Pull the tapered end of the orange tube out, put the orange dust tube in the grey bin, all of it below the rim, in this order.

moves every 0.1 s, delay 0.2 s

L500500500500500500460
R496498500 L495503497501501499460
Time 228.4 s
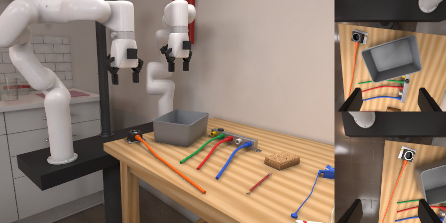C512 R456525493500600500570500571089e351478504 L509516534500600500570500571089e496472638

R490494501 L487508491501502499460
R480489501 L475516484503504498460
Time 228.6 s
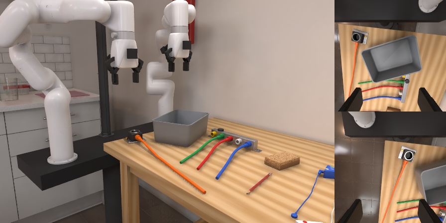C512 R456525493500600500570500571089e351478504 L509516534500600500570500571085e496472638

R472486502 L469521480503505496473
R464482502 L464527477504507495500
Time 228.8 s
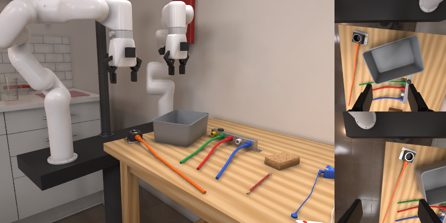C512 R453524493500600500570500571089e350478504 L505518532501600501572499570051e496472637

R458479503 L462531476504507495500
R454476503 L464535476504507496500
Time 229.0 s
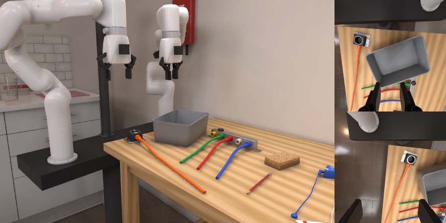C512 R447521493501600500570500571089e345480503 L499523528504600504574494567034e495472632

R453476504 L464537476503507496500
R456477504 L467539477502506496500
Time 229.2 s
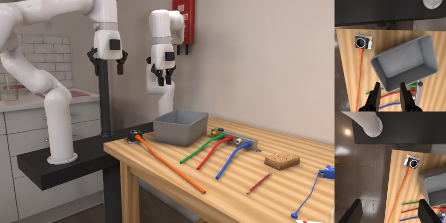C512 R438516494501600500570500571089e339484503 L491529523508599507577490563034e494472626

R463481503 L469542479502506496500
R471485502 L472544480503506496500
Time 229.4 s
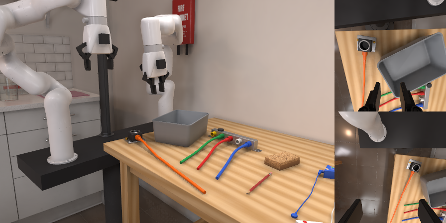C512 R428511495501600500570500571089e333488503 L484537518511599508580486559034e492473620

R479489502 L474545480502506496500
R488493501 L477547482502505496500
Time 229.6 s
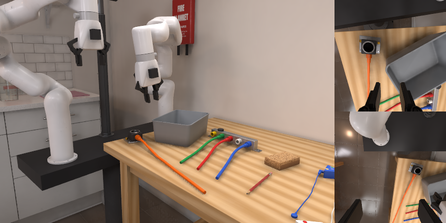C512 R421508496501600500570500571089e330491504 L478546514514598510582483555034e490474614

L479549484501505496500
L482550485501505497500
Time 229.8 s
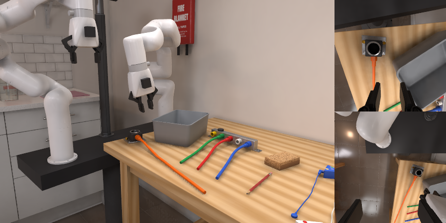C512 R417506496501600500570500571089e328493504 L472555510518598511583479551034e488477607

L487547489501504498500
R500500500 L495541493500502498500
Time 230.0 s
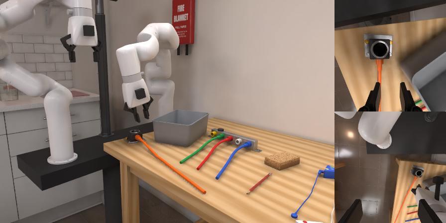C512 R417505496500600500570500571089e327493504 L468565507521597512584476548034e486480601

L499535498e494507491
L503528502
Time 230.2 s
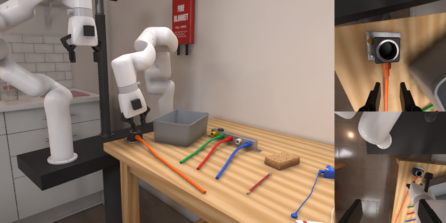C512 R417505496500600500570500571089e328493504 L466575505522597513585474546034e484483595

L507522503
L506514503
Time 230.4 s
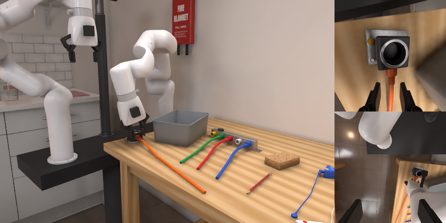C512 R417505496500600500570500571089e328493504 L465581505523596512585474545034e483485593

hold
hold
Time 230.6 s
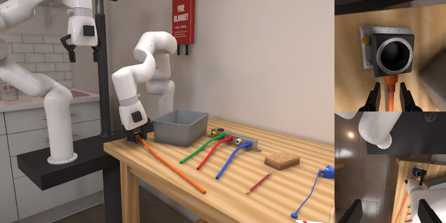C512 R417505496500600500570500571089e328493504 L467586505523596512585474546034e482485592

hold
L500501500
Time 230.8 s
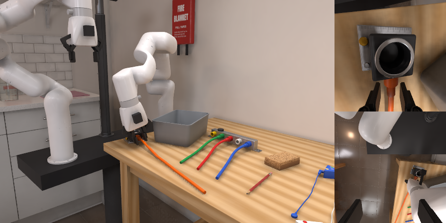C512 R417505496500600500570500571089e328493504 L467586505523597512585474546034e483485592

L500500500500500500466
hold
hold
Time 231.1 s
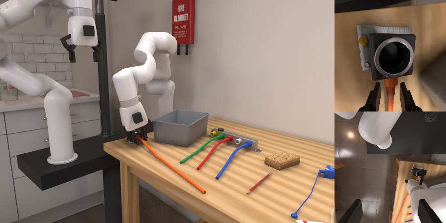C512 R417505496500600500570500571089e328493504 L467586505523597512585474546034e483485592

hold
hold
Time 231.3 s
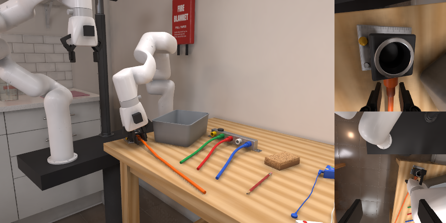C512 R417505496500600500570500571089e328493504 L467586506523597512585474546025e483485592

hold
hold
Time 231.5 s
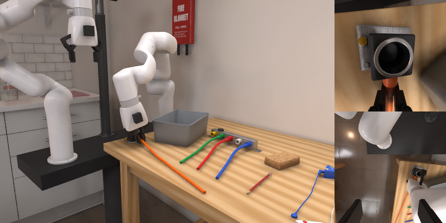C512 R417505496500600500570500571089e328493504 L467586506523596512585474546013e483485592

hold
L503499497
L506499494
L510498489
L513498484
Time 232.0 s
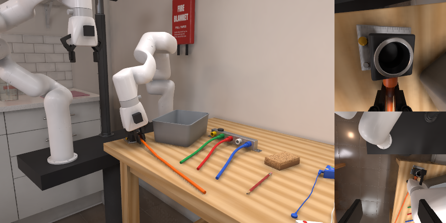C512 R417505496500600500570500571089e328493504 L467586506523596512585474545013e483485592

L516498479
L516498479
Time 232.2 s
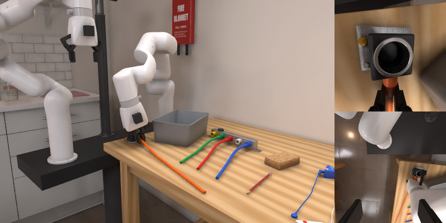C512 R417505496500600500570500571089e328493504 L467586505523596514586474544013e483486591

L506500491
hold
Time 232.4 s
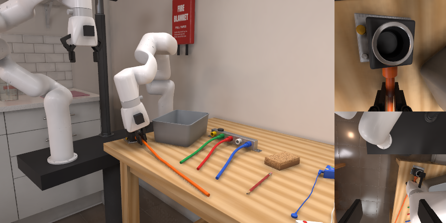C512 R417505496500600500570500571089e328493504 L471586501523597512585474546013e483487589

hold
hold
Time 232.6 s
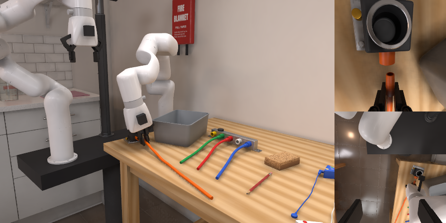C512 R417505496500600500570500571089e328493504 L472586499523597512585474545013e483488588

hold
L500489501498500502500
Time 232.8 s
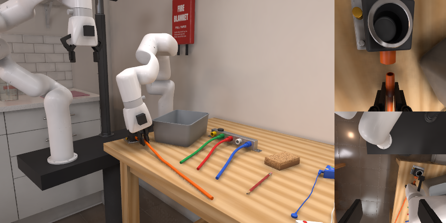C512 R417505496500600500570500571089e328493504 L472586498523597512585474546013e483488588

L500475501496500505500
L500458501494500508500
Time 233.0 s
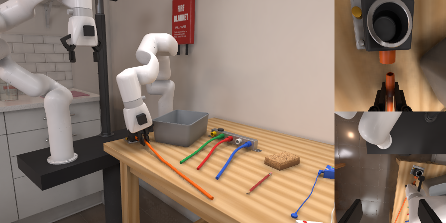C512 R417505496500600500570500571089e328493504 L472586499523597512585474546013e483488588

L499452503494500509500
L498447504493500510500
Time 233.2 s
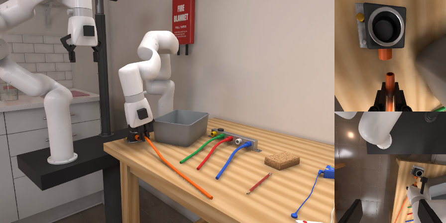C512 R417505496500600500570500571089e328493504 L472579499519598508586480547013e485486591

L498444503493500511500
L500445504494500512500
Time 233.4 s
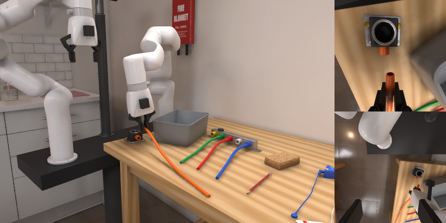C512 R417505496500600500570500571089e328493504 L472569499513599503587487547013e487482597

L499445504495501512500
L498443504495501513500
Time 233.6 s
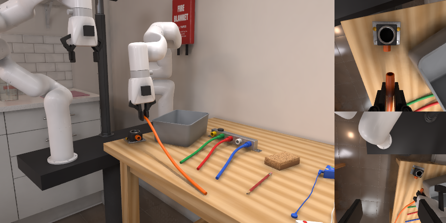C512 R417505496500600500570500571089e328493504 L472557500505600498588497548013e489478603

L499443503495501513500
L499443503496501514500
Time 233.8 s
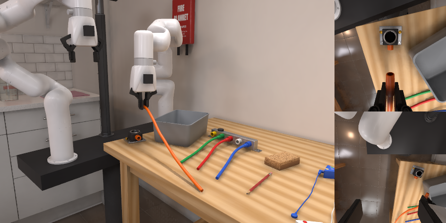C512 R417505496500600500570500571089e328493504 L471546501496600494588506547013e491476609

L498442503497502515500
L498445504498502515500
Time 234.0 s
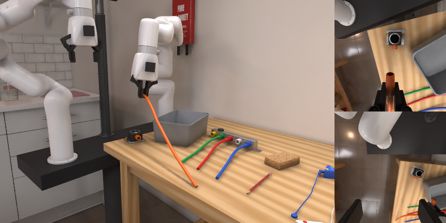C512 R417505496500600500570500571089e328493504 L471535502487599491587516546013e492475613

L499447504499502514500
L499450503499502514500
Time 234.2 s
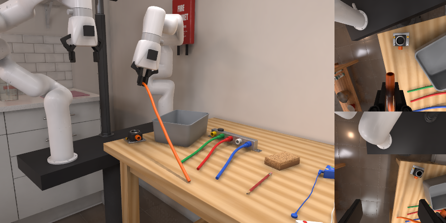C512 R417505496500600500570500571089e328493504 L470523503477597489586526544013e493474615

L499452502500502514500
L499457503501502513500
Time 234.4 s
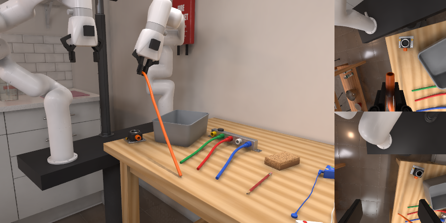C512 R417505496500600500570500571089e328493504 L470512504468594488584534543013e493474616

L499459503501501512500
L499461503500500512500
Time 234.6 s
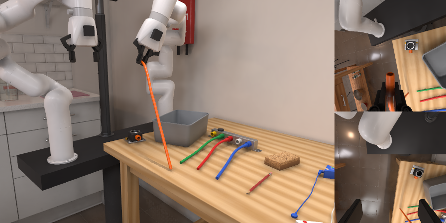C512 R417505496500600500570500571089e328493504 L470503504459590488581542542013e494474614

L500464502500498512500
L500466502500496512500
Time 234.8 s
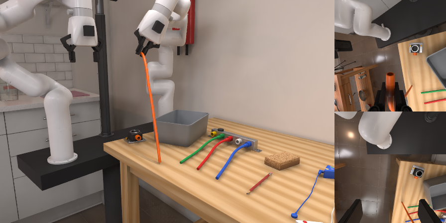C512 R417505496500600500570500571089e328493504 L469494505452587489577548541013e495475612

L500466502500494512500
L500467502500489510500
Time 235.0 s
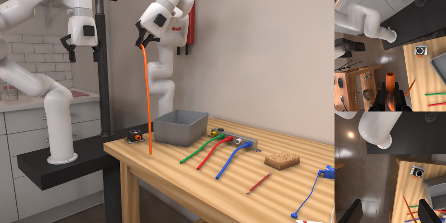C512 R417505496500600500570500571089e328493504 L469487506445583488572554543013e496475610

L501469502501485509500
L500470502502483507500
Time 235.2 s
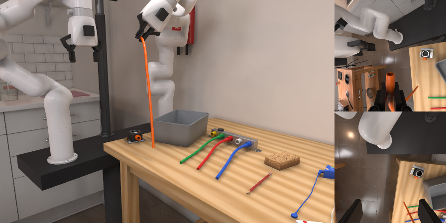C512 R417505496500600500570500571089e328493504 L470480506439578485565560546013e497475610

L502473500503482506500
L501477500503481504500
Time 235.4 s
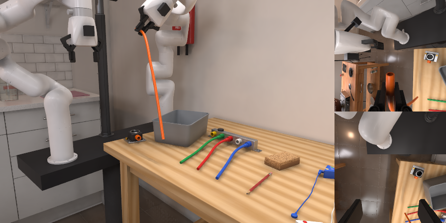C512 R417505496500600500570500571089e328493504 L469473507437574479556563554013e497475612

L501478500503480503500
L500481501503481503500
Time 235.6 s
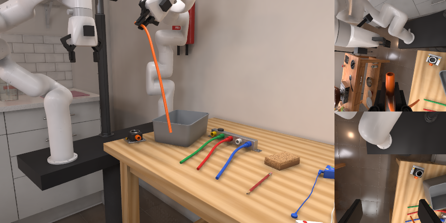C512 R417505496500600500570500571089e328493504 L470468506437573473546563563013e497474615

L501485499504481503500
L501487500504481502500
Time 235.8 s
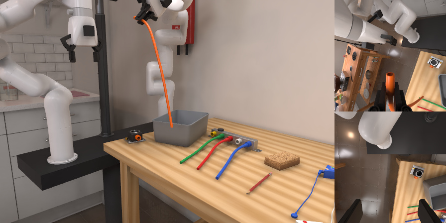C512 R417505496500600500570500571089e328493504 L470464507440572465535562570013e496473618

L500488501503481502500
L500491501503480503500
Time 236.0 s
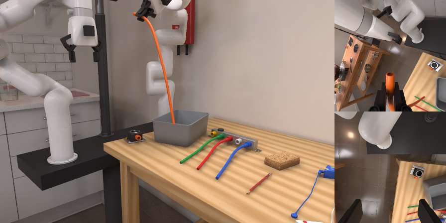C512 R417505496500600500570500571089e328493504 L470461506443572460524561576013e496473620

L501492500503480503500
L501494500503481503500
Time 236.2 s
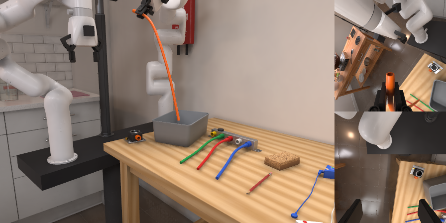C512 R417505496500600500570500571089e328493504 L470459507448572455513559580013e495472623

L500494500503481503500
L501494501503480503500
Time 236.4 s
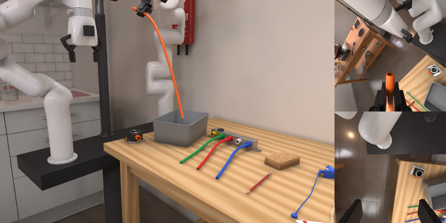C512 R417505496500600500570500571089e328493504 L471457506453572449500557582013e494472626

L500495501503480503500
L500497500504481503500
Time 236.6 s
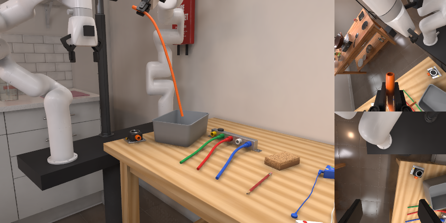C512 R417505496500600500570500571089e328493504 L471456507458572445487555582013e493472628

L501497500504482504500
L501498500504484503500
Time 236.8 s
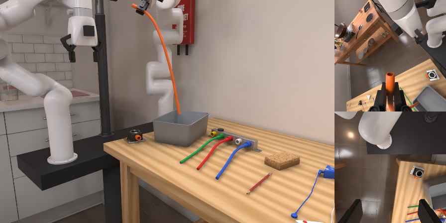C512 R417505496500600500570500571089e328493504 L471455507465573442475553581013e493472630

L501499501503487502500
L500499500502492501500
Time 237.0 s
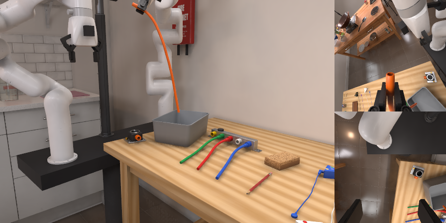C512 R417505496500600500570500571089e328493504 L471455507470574440463549579013e492472631

hold
hold
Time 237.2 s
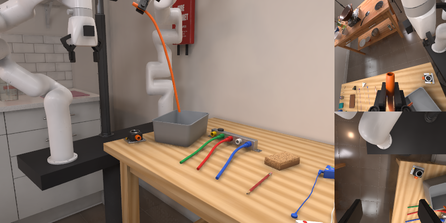C512 R417505496500600500570500571089e328493504 L471455507474575439456547576013e492472631

hold
hold
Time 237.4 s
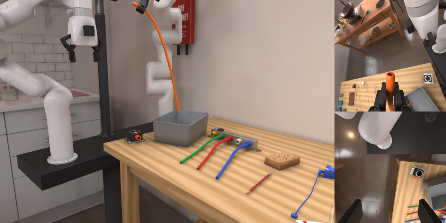C512 R417505496500600500570500571089e328493504 L471455507475575439455547576013e492472630

hold
hold
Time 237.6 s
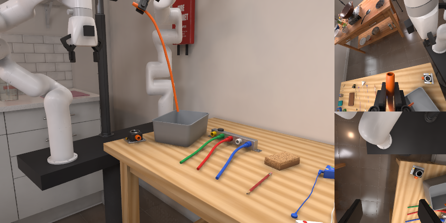C512 R417505496500600500570500571089e328493504 L471455507475575439455547576013e492472630

hold
L501509500502501502500
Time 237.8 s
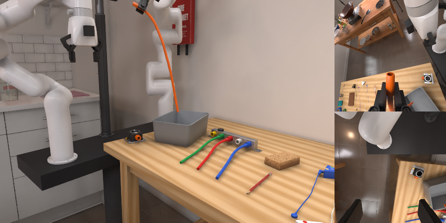C512 R417505496500600500570500571089e328493504 L471455507475575439455547576013e492472630

L501518501504503504500
L503532501507504507500
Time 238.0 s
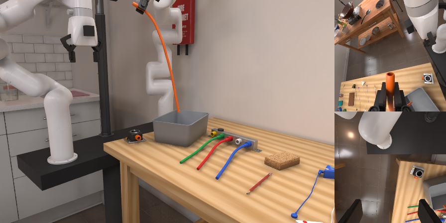C512 R417505496500600500570500571089e328493504 L471455507474575439455547576013e492472630

L503539502509505508500
L504547502512506508500
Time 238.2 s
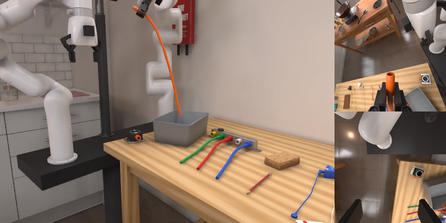C512 R417505496500600500570500571089e328493504 L471460507470576442456542579013e492472631

L505552503513507508500
L507555503513507507500
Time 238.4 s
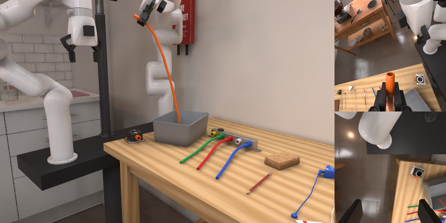C512 R417505496500600500570500571089e328493504 L472468507464578449456534583013e492472632

L509554504512506506500
L509553505512506505500
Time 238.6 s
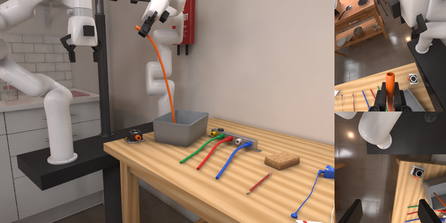C512 R417505496500600500570500571089e328493504 L473479508458580458459524588013e493472632

L511556506513505504500
L513555506513504503500
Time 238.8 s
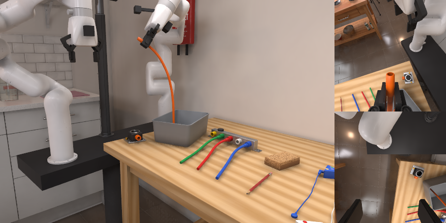C512 R417505496500600500570500571089e328493504 L475490509453582467462515591013e493472631

L514552508513504501500
L516552509513503499500
